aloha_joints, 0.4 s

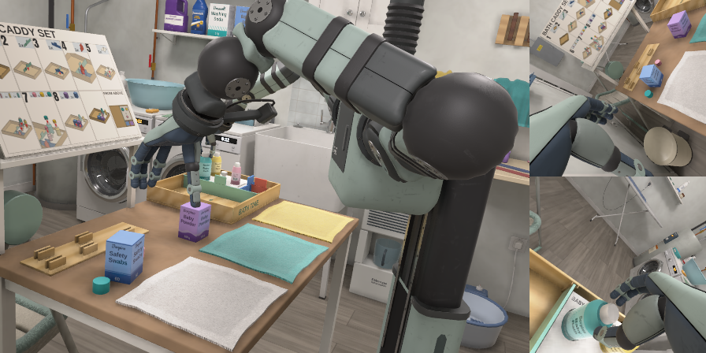R joints 148 62 -14 77 20 -2 -36, 453 -659 135, 1 -3 -100, 76 -65 3, 41, tips 12 12 105, 20 66 105, 5 66 106, -8 34 54. L joints 142 79 65 125 68 -17 -76, 409 275 285, 0 0 -100, -76 64 0, 81, tips 13 10 103, 18 -89 104, 3 -89 105, -11 -90 102. Torso joints 753. Base. Camera 309 889 480, -4 -97 -25, -99 1 12
[2.484, 1.380, 1.130, 2.188, 1.189, -0.298, -1.323, 1.00, 0.013, 0.010, 0.103, 0.018, -0.089, 0.104, 0.003, -0.089, 0.105, -0.011, -0.090, 0.102, 2.576, 1.087, -0.237, 1.350, 0.354, -0.027, -0.632, 0.51, 0.012, 0.012, 0.105, 0.020, 0.066, 0.105, 0.005, 0.066, 0.106, -0.008, 0.034, 0.054, 0.753, 0.000, 0.000, 0.000]

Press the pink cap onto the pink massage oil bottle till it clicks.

[2.484, 1.380, 1.130, 2.188, 1.190, -0.298, -1.324, 1.00, 0.013, 0.010, 0.103, 0.018, -0.089, 0.104, 0.003, -0.089, 0.105, -0.011, -0.090, 0.102, 2.606, 1.073, -0.252, 1.348, 0.371, -0.056, -0.631, 0.52, 0.012, 0.012, 0.104, 0.020, 0.066, 0.105, 0.005, 0.067, 0.106, -0.008, 0.034, 0.056, 0.753, 0.000, 0.000, 0.000]
